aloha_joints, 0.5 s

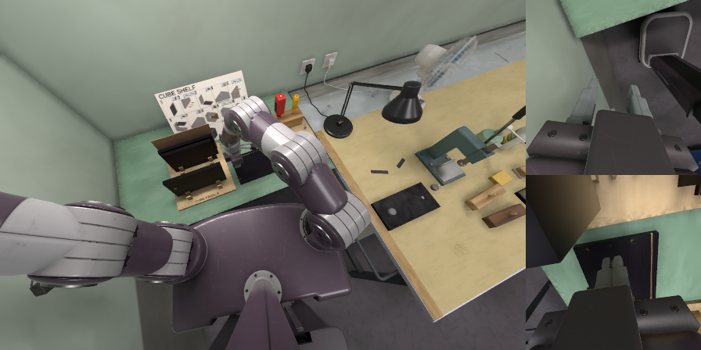R joints -30 62 23 70 -1 25 -72, 452 35 882, 1 -1 -100, 98 21 1, 5. L joints 75 9 8 138 -1 24 -90, 124 436 1124, -1 0 -100, -26 -96 0, 45. Torso joints 860. Base. Camera 1 -7 1713, 41 -8 -91, -18 -98 0
[1.315, 0.165, 0.145, 2.404, -0.015, 0.424, -1.569, 0.48, -0.520, 1.086, 0.400, 1.216, -0.016, 0.434, -1.248, 0.05, 0.860, 0.000, 0.000, 0.000]

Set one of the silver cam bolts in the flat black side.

[1.315, 0.166, 0.144, 2.403, -0.014, 0.425, -1.570, 0.48, -0.533, 1.099, 0.395, 1.202, -0.004, 0.438, -1.247, 0.00, 0.860, 0.000, 0.000, 0.000]
